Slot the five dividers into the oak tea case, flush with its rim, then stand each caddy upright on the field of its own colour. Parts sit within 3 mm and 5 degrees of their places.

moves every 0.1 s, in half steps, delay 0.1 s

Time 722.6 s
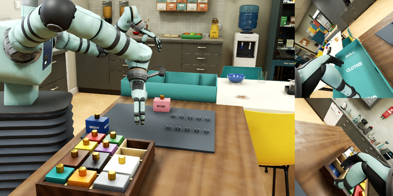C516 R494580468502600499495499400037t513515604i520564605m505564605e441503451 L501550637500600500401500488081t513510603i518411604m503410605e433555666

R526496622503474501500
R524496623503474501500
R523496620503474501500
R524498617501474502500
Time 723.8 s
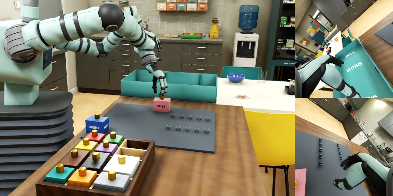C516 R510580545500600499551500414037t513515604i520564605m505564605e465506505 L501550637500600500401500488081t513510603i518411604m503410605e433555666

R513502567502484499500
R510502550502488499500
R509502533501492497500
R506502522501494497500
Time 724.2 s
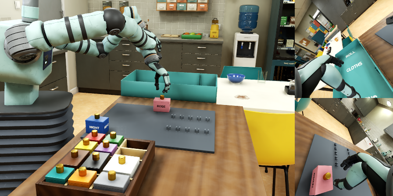C516 R514582561499600500561500421037t513515604i520564605m505564605e465511519 L501550637500600500401500488081t513510603i518411604m503410605e433555666

R504504514502496499500
R502504508502496499500
R499504503500498500500
R499502498
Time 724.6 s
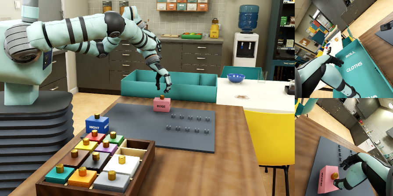C516 R515583565500600500564500423037t513515604i520564605m505564605e465513522 L501550637500600500401500488081t513510603i518411604m503410605e433555666

hold
hold
hold
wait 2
R497498495
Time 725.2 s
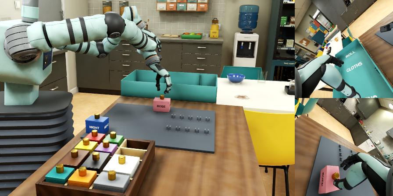C516 R515584565500600500564500423037t513515604i520564605m505564605e465513523 L501550637500600500401500488081t513510603i518411604m503410605e433555666

hold
hold
hold
R496506495t500505500i500496500m500495500
R493514494i500495500
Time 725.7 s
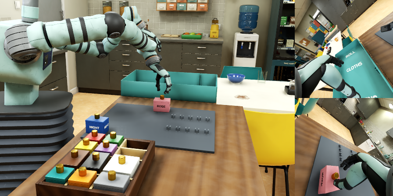C516 R515584565500600500564500423037t513515604i520564605m505564605e465513522 L501550637500600500401500488081t513510603i518411604m503410605e433555666

R494522496t500505500i500495500m500495500
R496526497t500504500i500495500m500495500
R498522496t500504500i500495500m500495500
R497514499i500495500m500495500
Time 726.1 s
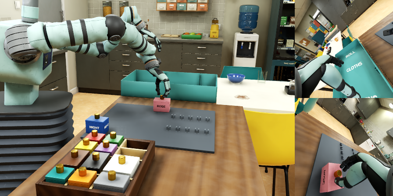C516 R514589565500600500564500423026t513520604i520558605m505558605e465516522 L501550637500600500401500488081t513510603i518411604m503410605e433555666

Rt500504500i500495500m500495500
Rt500504500i500495500m500495500
R498496496t500504500i500495500m500495500
Rt500504500i500500499m500495500
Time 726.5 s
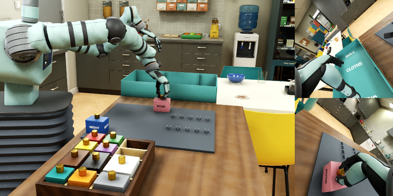C516 R514591565500600500564500423015t513524604i520553606m505552606e465518523 L501550637500600500401500488081t513510603i518411604m503410605e433555666

Rt500506500i498497500m499496500
Rt499510499i498493498m499493497
Rt498512497i498493498
Rt498513497
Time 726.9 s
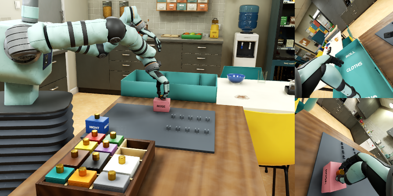C516 R514591565500600500564500423011t512526605i519551606m504548606e465518523 L501550637500600500401500488081t513510603i518411604m503410605e432555666

Ri498494498
hold
Rt501512496
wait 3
Rt502509498i500495499m500496498
R496496497t501503499i500498499m500499499
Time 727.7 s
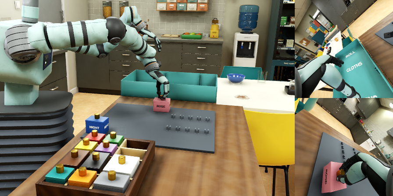C516 R514591565500600500564500423010t511527605i517551606m504548605e465518523 L501550637500600500401500488081t513510603i518411604m503410605e433555666

R496494497t500499500i500501500m500501500
Rm500501500
Rt500499500i499502500m500502500
Rt500498500i499503500m500503500
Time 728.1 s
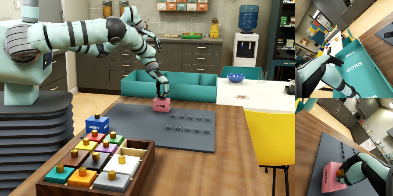C516 R514591565500600500564500423014t511525605i517553606m504549606e465517522 L501550637500600500401500488081t513510603i518411604m503410605e433555666

Rt500494500i500506500m500507500
R499496498t501493499i501508500m501509500
Ri502505500
Rt501498500i502502500
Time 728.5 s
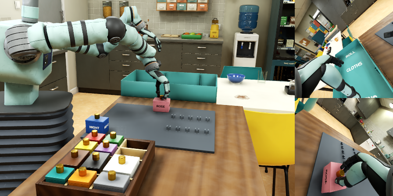C516 R514591565500600500564500423026t512519605i517560606m504557605e465517523 L501550637500600500401500488081t513510603i518411604m503410605e433555666

Rt501507500i502495500m501495500
R497498499t501507500i502494500m501495500
R498498501t501507500i501494500m501494500
R500498500t500505500i500493500m500494500
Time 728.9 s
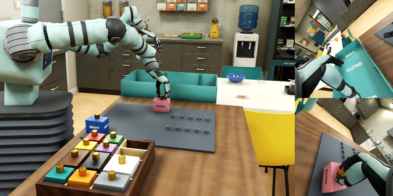C516 R514591565500600500564500423019t513524605i520556606m505555606e465517523 L501550637500600500401500488081t513510603i518411604m503410605e433555666

R499500498t500505500i500493500m500494500
Rt500503500i500493500m500500499
Rt500500499i500493499
Rt500505499i499497499m500496499
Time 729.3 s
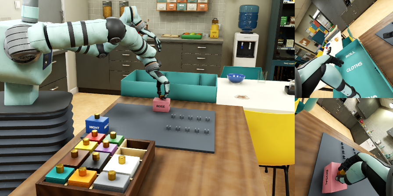C516 R515591565500600500564500423012t513526605i520549606m506553606e465518523 L501550637500600500401500488081t513510603i518411604m503410605e433555666

Rt501510497i499496498m499492498
Rt501513497
Ri499496498
Rt500507499i498493497m499495499
Rt500512497m499493497
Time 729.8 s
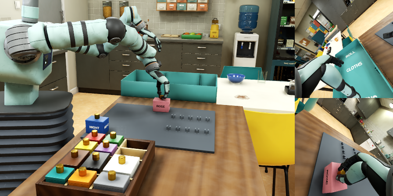C516 R515591565500600500564500423010t513527605i520548605m505552606e465518523 L501550637500600500401500488081t513510603i518411604m503410605e433555666

Ri498494498
hold
hold
hold
hold
